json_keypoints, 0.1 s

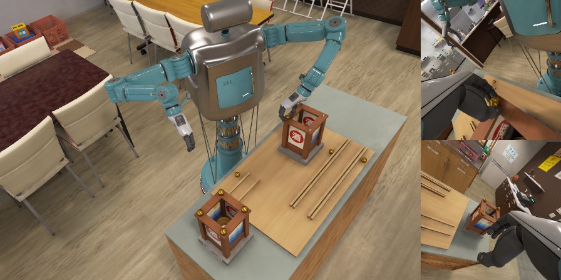R 400 -361 1156, 0 0 -100, 100 0 0, 46, tips 15 16 124, 21 77 125, 5 77 125. L 385 141 1054, 0 1 -100, 3 100 1, 20, tips 15 -30 124, 24 -65 125, 6 -65 125. Base. Camera 1280 -565 2101, -65 22 -73, 42 90 -10
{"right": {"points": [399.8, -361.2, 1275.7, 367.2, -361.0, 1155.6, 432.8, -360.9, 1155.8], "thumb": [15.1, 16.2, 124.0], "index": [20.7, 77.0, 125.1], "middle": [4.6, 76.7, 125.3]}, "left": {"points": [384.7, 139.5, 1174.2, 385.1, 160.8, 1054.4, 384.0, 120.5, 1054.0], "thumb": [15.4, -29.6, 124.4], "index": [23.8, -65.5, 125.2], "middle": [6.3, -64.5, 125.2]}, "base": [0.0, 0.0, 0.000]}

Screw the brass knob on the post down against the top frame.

{"right": {"points": [400.0, -361.1, 1275.7, 367.3, -361.0, 1155.7, 433.1, -360.8, 1155.8], "thumb": [15.5, 15.6, 124.2], "index": [20.7, 76.8, 125.1], "middle": [4.7, 76.8, 125.3]}, "left": {"points": [384.2, 139.5, 1174.2, 390.3, 151.3, 1054.3, 378.9, 130.0, 1054.1], "thumb": [16.3, -38.6, 121.4], "index": [22.7, -62.3, 124.2], "middle": [6.3, -60.6, 123.3]}, "base": [0.1, 0.0, 0.000]}
